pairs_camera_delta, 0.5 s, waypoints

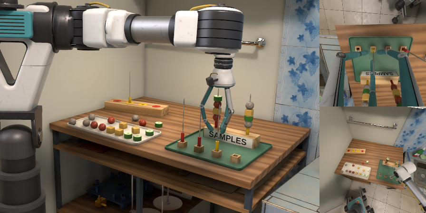R 197 72 1283, -3 97 25, -40 -24 89, 31, tips 0 -22 200, 19 11 200, -19 11 199. Base. Camera 501, 2 -97 -26

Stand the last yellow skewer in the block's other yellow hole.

position x=-1 y=+50 z=+15 rotation rx=+0.2 ry=+0.1 rz=-0.2 index index_x=+0 index_y=+0 index_z=+0 middle middle_x=+0 middle_y=+0 middle_z=+0 | base forward=+0 left=+0 turn_left=+0.0
